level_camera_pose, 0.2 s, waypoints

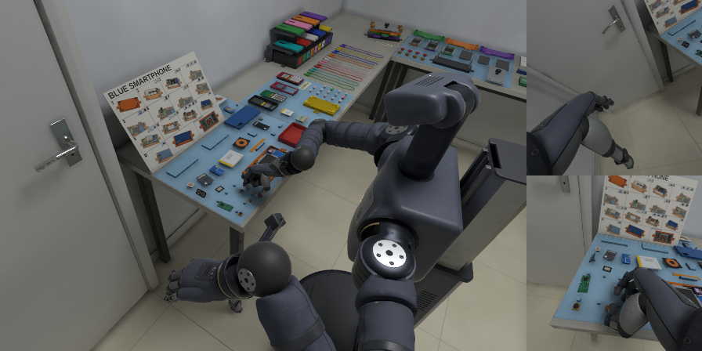R 9 769 711, -33 89 -31, -70 -2 71, 8, tips 18 31 107, 18 63 108, 6 43 74, -10 40 66, -21 39 59. L -64 582 274, 0 100 0, 93 0 -37, 96, tips 15 12 123, 21 -106 124, 4 -106 125, -13 -107 122, -28 -104 102. Base. Camera 800, 5 69 72, 100 -7 0
R502692428467589469430498571008t500500500i500500500m500500500r500500500l500500500 L484645318500600500593500463096t500500500i500500500m500500500r500500500l500500500 B500500500

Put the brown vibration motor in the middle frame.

R502696426465589471436500577007r500501500 L484645319
